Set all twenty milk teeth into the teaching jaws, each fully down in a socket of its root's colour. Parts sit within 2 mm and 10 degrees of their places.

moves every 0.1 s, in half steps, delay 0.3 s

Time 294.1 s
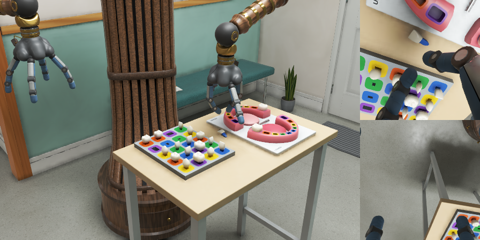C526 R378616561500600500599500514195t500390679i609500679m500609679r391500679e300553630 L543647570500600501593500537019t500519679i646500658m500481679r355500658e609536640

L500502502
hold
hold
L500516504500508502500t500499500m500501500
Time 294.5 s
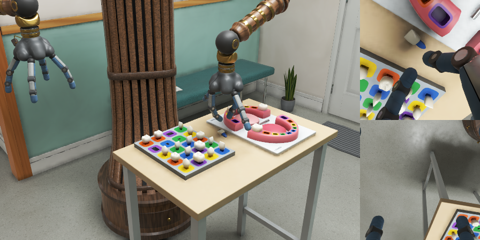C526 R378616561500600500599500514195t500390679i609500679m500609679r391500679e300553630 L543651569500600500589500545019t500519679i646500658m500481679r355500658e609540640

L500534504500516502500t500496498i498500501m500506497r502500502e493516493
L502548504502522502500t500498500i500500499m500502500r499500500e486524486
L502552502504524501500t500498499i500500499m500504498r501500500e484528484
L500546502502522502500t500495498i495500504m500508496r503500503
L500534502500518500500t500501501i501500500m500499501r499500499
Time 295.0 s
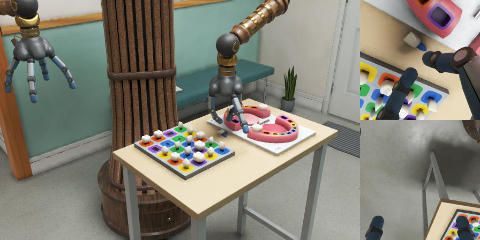C526 R378616561500600500599500514195t500390679i609500679m500609679r391500679e300553630 L543655569500600500592500540016t500518678i645500658m500482678r355500658e608541639

L500526502500510500500r495500496
L498520502r496500497
L498512502
L494504501
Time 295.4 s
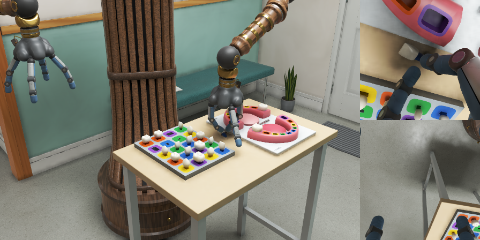C526 R378616561500600500599500514195t500390679i609500679m500609679r391500679e300553630 L543666569499600503597500523009t500515678i644500659m500487677r356500660e605548637

L492498501
L494498501
L498502502
L502504502
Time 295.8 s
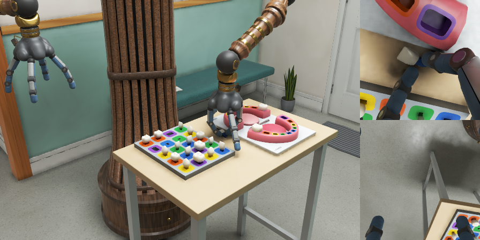C526 R378616561500600500599500514195t500390679i609500679m500609679r391500679e300553630 L543668569499600503597500523014t500517679i646500658m500483679r354500658e605549636

hold
hold
hold
L500498504498500500500
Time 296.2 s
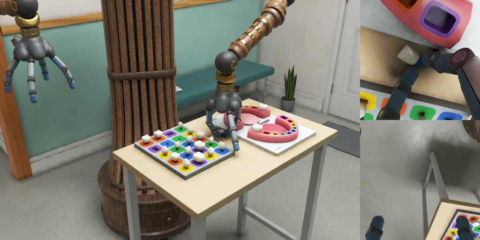C526 R378616561500600500599500514195t500390679i609500679m500609679r391500679e300553630 L542669569499600503597500523014t500517679i646500658m500483679r354500657e604549636

L502498504496500499500
L502500504
L502502504
hold
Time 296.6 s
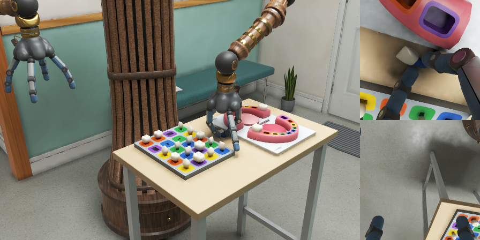C526 R378616561500600500599500514195t500390679i609500679m500609679r391500679e300553630 L542669569499600502597500523014t500517679i646500658m500483679r354500657e605549637

hold
Lt500497500m500503500
Lt500495500m500505500
Lt500495500
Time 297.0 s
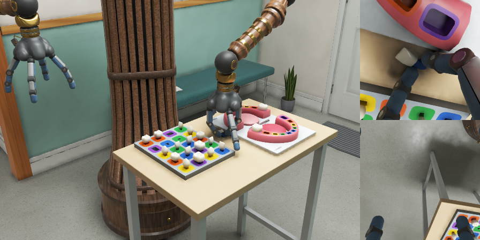C526 R378616561500600500599500514195t500390679i609500679m500609679r391500679e300553630 L543669569500600501597500523014t500517679i646500658m500483679r354500657e605549637

Lt500499499m500502499
Lt500496497i498500502m500506496r504500504
Li494500505r508500506
Lt500495498i492500506m500507497
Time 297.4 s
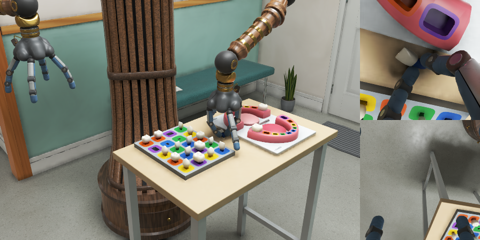C526 R378616561500600500599500514195t500390679i609500679m500609679r391500679e300553630 L543669569500600501597500523010t500514680i646500658m500485680r354500657e605549637

Li493500506r508500506
L500500502i492500506r508500505
L500500502i492500505
L498498500i497500502r507500505
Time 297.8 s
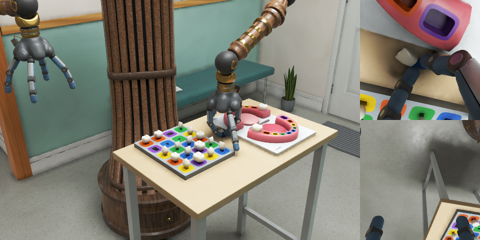C526 R378616561500600500599500514195t500390679i609500679m500609679r391500679e300553630 L543669569500600501597500523008t500514679i639500663m500486679r362500664e605549637

Li496500502
L500496502i495500503m500507496r504500503
L500494502
L498494502
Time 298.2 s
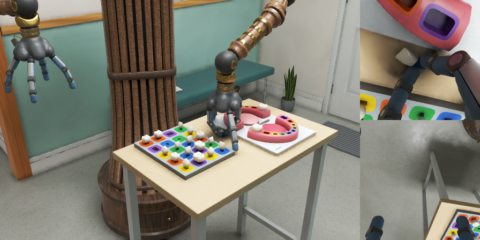C526 R378616561500600500599500514195t500390679i609500679m500609679r391500679e300553630 L542669569500600501597500523008t500514679i632500669m500486679r369500668e605549637

L498490502r501500501
L500486502
L502484502e499486494
L500486502r501500500
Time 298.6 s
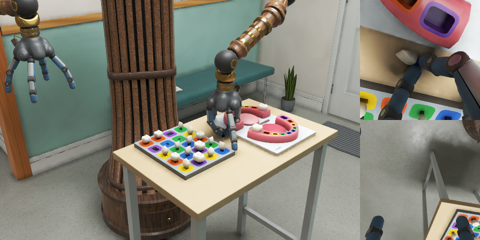C526 R378616561500600500599500514195t500390679i609500679m500609679r391500679e300553630 L542668569500600501597500523003t500511678i627500671m500489677r373500671e605549637

L500490502
hold
hold
hold
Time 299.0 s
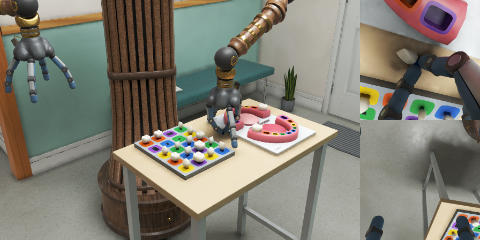C526 R378616561500600500599500514195t500390679i609500679m500609679r391500679e300553630 L542665569500600501597500523002t500511678i627500671m500489677r374500672e605546637

L500498502500498500500
L498500500500492500500
L496500499500486500500
L494502499498482500500
L494504499498478500500
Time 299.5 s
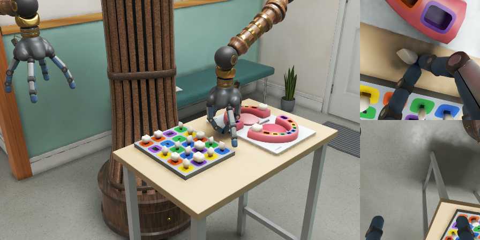C526 R378616561500600500599500514195t500390679i609500679m500609679r391500679e300553630 L542665569500600501597500523002t500511678i627500671m500489677r374500672e605546637

L494506499498474500500
L494504497498472500500
L492504497500474500500
L494504499500480498500
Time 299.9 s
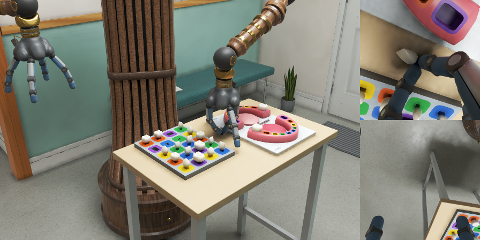C526 R378616561500600500599500514195t500390679i609500679m500609679r391500679e300553630 L541666568500600501592500539002t500511678i627500671m500489677r374500672e605549637

L496504500498488498500e493504491
L496502500498494500500
L498502500
hold
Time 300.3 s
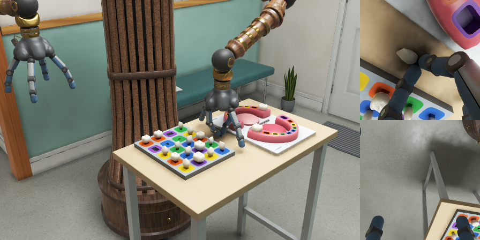C526 R378616561500600500599500514195t500390679i609500679m500609679r391500679e300553630 L539667567500600500585500553002t500511678i627500671m500489677r374500672e604552637

hold
hold
Lt500499499m500502499
Lt500499500m500501500
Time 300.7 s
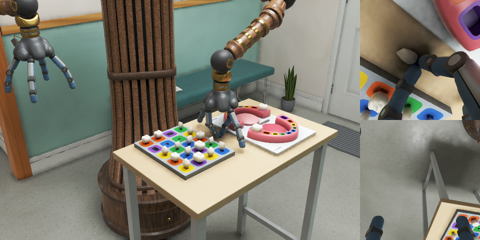C526 R378616561500600500599500514195t500390679i609500679m500609679r391500679e300553630 L539668567500600499583500556002t500511678i627500671m500489677r374500672e604552636

Lt500501500m500499500
Lt500502500m500498500
Lt500503500m500497500
Lt500507500i506500496m500493500r494500496
Lt500512501i512500492m500487501r487500492
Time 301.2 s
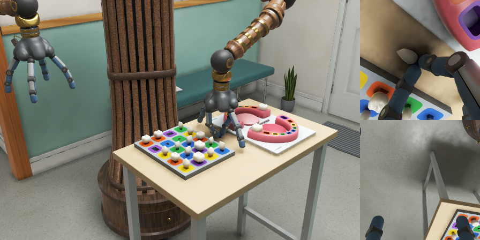C526 R378616561500600500599500514195t500390679i609500679m500609679r391500679e300553630 L539668567500600499583500556004t500512678i627500671m500489677r374500672e604552636

Lt500511501i514500490r485500490
Li512500491m500491502r488500491
Lt500503500i508500494m500496501r493500494
Li505500496r495500496
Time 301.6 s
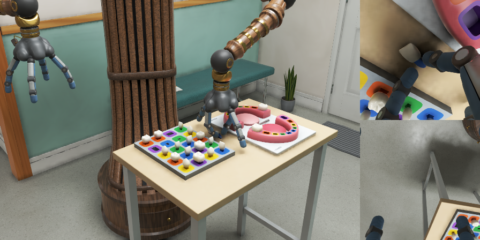C526 R378616561500600500599500514195t500390679i609500679m500609679r391500679e300553630 L539668567500600499583500556022t500521678i635500666m500480677r365500666e604552636

hold
L500498502i501500499
L500496502
hold
hold
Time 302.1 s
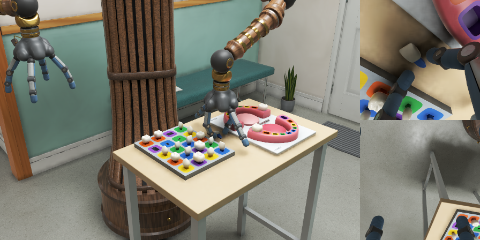C526 R378616561500600500599500514195t500390679i609500679m500609679r391500679e300553630 L539668567500600499583500556032t500526679i645500658m500474679r354500658e604552636

L500496502
hold
hold
hold
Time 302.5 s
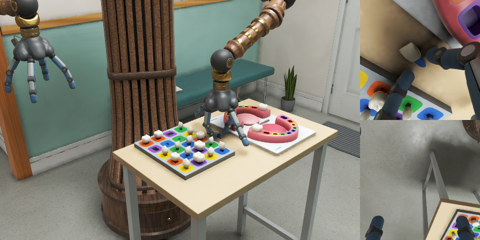C526 R378616561500600500599500514195t500390679i609500679m500609679r391500679e300553630 L539667567500600499583500556032t500526679i646500658m500474679r354500658e604551636

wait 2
L497500510500506500500
L494500519498512498500
L493502521496516499500
L492504519496516499500
L494508517498512498500
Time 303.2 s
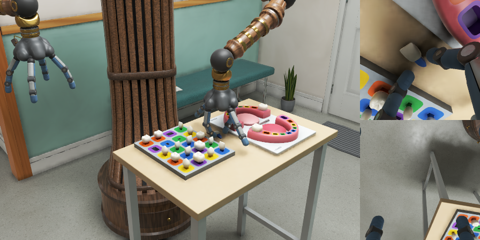C526 R378616561500600500599500514195t500390679i609500679m500609679r391500679e300553630 L538667568500600499585500553032t500526679i646500658m500474679r354500658e604551637

L497508510
L499504504500502500500
hold
hold
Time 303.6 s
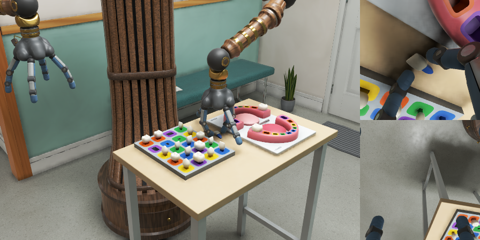C526 R378616561500600500599500514195t500390679i609500679m500609679r391500679e300553630 L537668572501600497590500545032t500526679i646500658m500474679r354500658e605551637

Lt500498500m500503500
Lt500496500m500505500
Lt500496500
Lt500496500m500505500
Lt500496500m500505500
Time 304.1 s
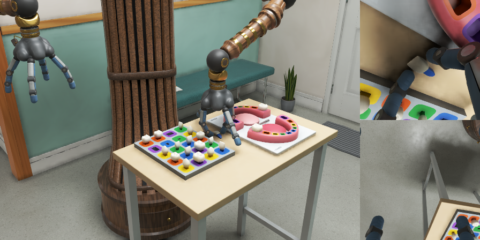C526 R378616561500600500599500514195t500390679i609500679m500609679r391500679e300553630 L537669572501600497590500544030t500525679i646500658m500475679r354500658e605551637

Lt500496500m500505500
Lt500495500m500506500
Lt500498499i499500501m500504498
Lt500497497i494500505m500507495r504500503
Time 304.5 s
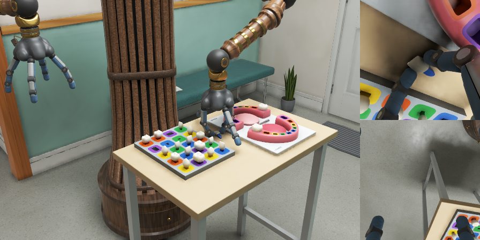C526 R378616561500600500599500514195t500390679i609500679m500609679r391500679e300553630 L537669572501600497590500544021t500521679i646500658m500480679r354500658e605551637

Li493500506r507500506
Lt500493498i492500506m500508497r507500506
L500496502t500493498i492500506m500506498r508500506
Li492500506
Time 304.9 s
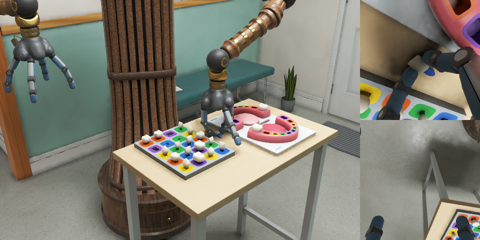C526 R378616561500600500599500514195t500390679i609500679m500609679r391500679e300553630 L537669572501600497590500544018t500520679i643500660m500483678r357500660e605551637

L500494502i492500505m500508497
L500490502i494500504r505500503
L500484502i496500503m500508496r506500504
L500476502i497500502
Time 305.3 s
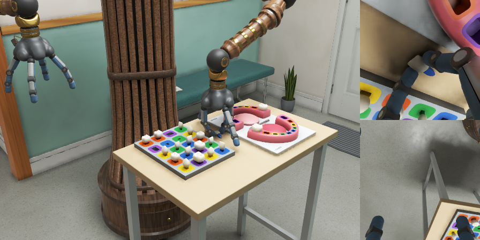C526 R378616561500600500599500514195t500390679i609500679m500609679r391500679e300553630 L537668572501600497590500544017t500519679i635500667m500482679r365500667e605551637

L500468502r505500503e501476494
L500462504i499500500
L500456502i499500500
L502458502
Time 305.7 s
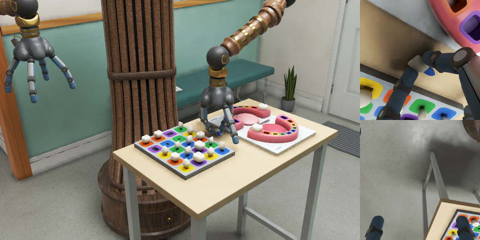C526 R378616561500600500599500514195t500390679i609500679m500609679r391500679e300553630 L537664572501600497590500544017t500519679i628500671m500483680r371500671e606548637

L500474502
hold
L500498502
hold
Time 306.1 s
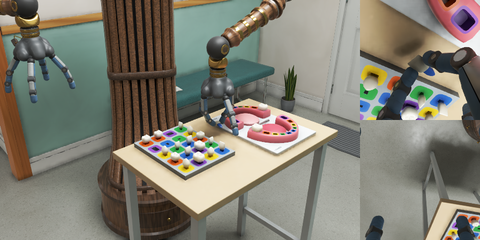C526 R378616561500600500599500514195t500390679i609500679m500609679r391500679e300553630 L537656572501600497590500544017t500519679i626500672m500483680r374500672e607543638

L500498502
L492490503500496500500
L480482504500492500500
L463482509498488498500
L447486511498486498500e478504470
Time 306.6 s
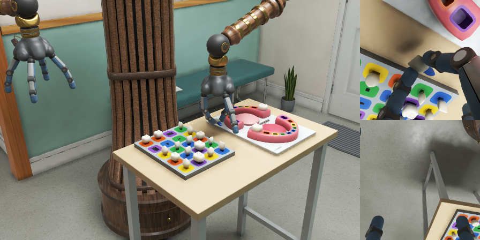C526 R378616561500600500599500514195t500390679i609500679m500609679r391500679e300553630 L536655572501600497590500544017t500519679i626500672m500483680r374500672e607543638

L439492512500486500500e471512465
L439496512500486500500e469518466
L439500512500484500500e467522466
L441500511498484500500e465522466
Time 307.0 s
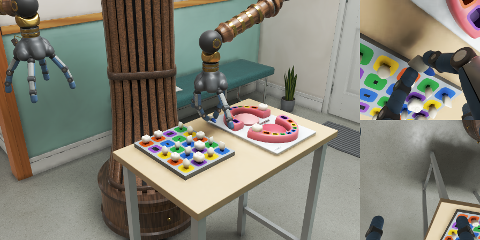C526 R378616561500600500599500514195t500390679i609500679m500609679r391500679e300553630 L527652573502600496585500552017t500519679i626500672m500483680r374500672e603543633

L451502508498488500500e470518471
L465504508500492500500
L481502506500496500500
hold
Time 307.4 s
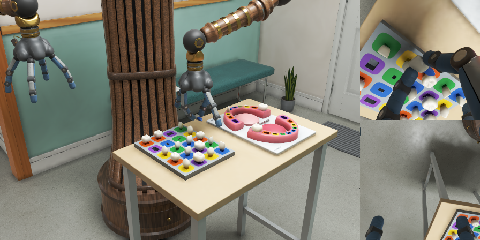C526 R378616561500600500599500514195t500390679i609500679m500609679r391500679e300553630 L515652575503600496579500561017t500519679i626500672m500483680r374500672e598547628

hold
L502500502
hold
hold
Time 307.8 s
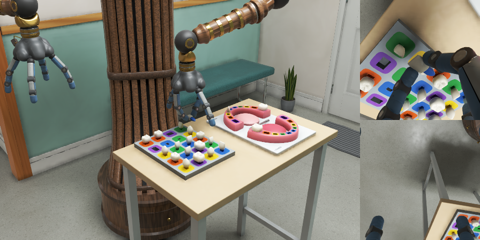C526 R378616561500600500599500514195t500390679i609500679m500609679r391500679e300553630 L510652576504600496577500564017t500519679i626500672m500483680r374500672e595548625

L502512502500498500500
L502526502
L502534502
L502536502
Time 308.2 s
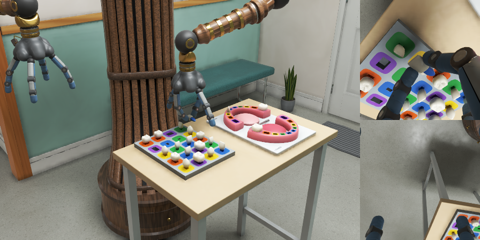C526 R378616561500600500599500514195t500390679i609500679m500609679r391500679e300553630 L510653576503600496577500564017t500519679i626500672m500483680r374500672e595549625

L500532504
L500526504
L500518502
L500512502
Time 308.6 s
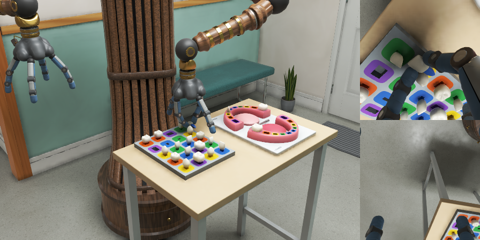C526 R378616561500600500599500514195t500390679i609500679m500609679r391500679e300553630 L510661576503600497576500565017t500519679i626500672m500483679r374500672e594553625

hold
L502500502
L502500502
hold
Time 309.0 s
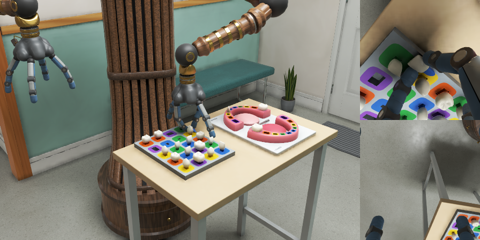C526 R378616561500600500599500514195t500390679i609500679m500609679r391500679e300553630 L510664576504600497576500565017t500519679i626500672m500483679r374500672e593556625

Lt500495498m500505498
Lt500498499m500502499
Lt500501500m500499500
Lt500502500m500499500
Lt500502500m500498500
Lt500502500m500497500
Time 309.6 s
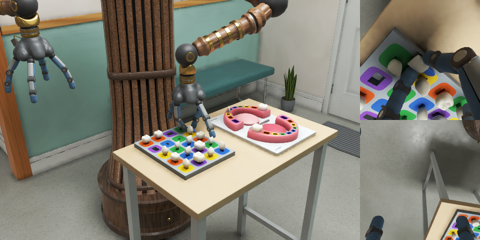C526 R378616561500600500599500514195t500390679i609500679m500609679r391500679e300553630 L510664576504600496576500565018t500519680i626500672m500482680r374500672e593556625

Lt500503500m500496500
Lm500496500
Lt500501500m500496500
hold
